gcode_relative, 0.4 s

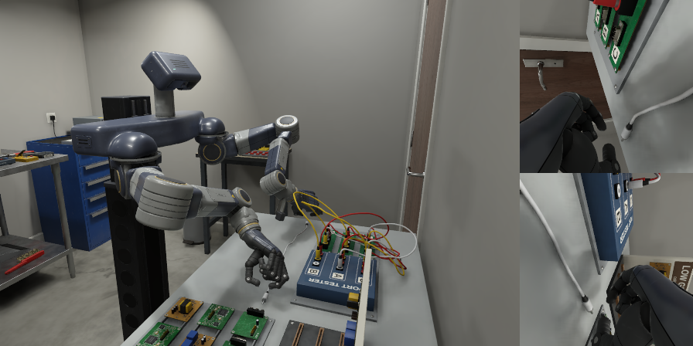R 449 -247 33, 5 -69 -72, 100 7 0, 10, tips 17 29 106, 18 65 107, 7 44 75, -10 40 66, -22 39 60. L 446 246 34, -15 68 -72, -98 -21 0, 10, tips 17 -30 106, 17 -65 108, 6 -44 75, -10 -40 66, -21 -39 60. Base. Camera 685 -917 508, -33 91 -26, 94 34 0

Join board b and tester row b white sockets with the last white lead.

T1 G91 G1 X3.4 Y0.6 Z-26.7 A-0.5 B0.0 C-0.5 S10.4
T2 G91 G1 X1.7 Y-0.1 Z-27.9 A0.0 B-0.5 C0.0 S10.0
